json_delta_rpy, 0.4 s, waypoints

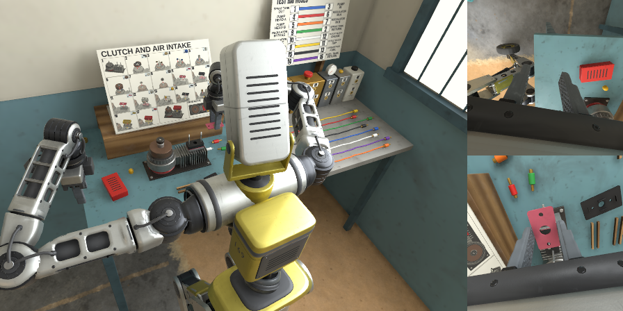R 470 -125 934, 0 -1 -100, -100 7 0, 33. L 285 375 977, 0 0 -100, 97 -25 0, 42. Base. Camera -381 362 1696, 60 -42 -68, -49 -87 10

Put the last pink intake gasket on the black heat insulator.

{"right": {"position": {"x": 9.3, "y": 71.5, "z": -8.6}, "rotation": {"roll": 0.2, "pitch": -0.2, "yaw": 0.0}, "grip": 0.00}, "left": {"position": {"x": 0.3, "y": -0.1, "z": 0.1}}, "base": {"forward": 0.1, "left": 0.0, "turn_left": 0.0}}
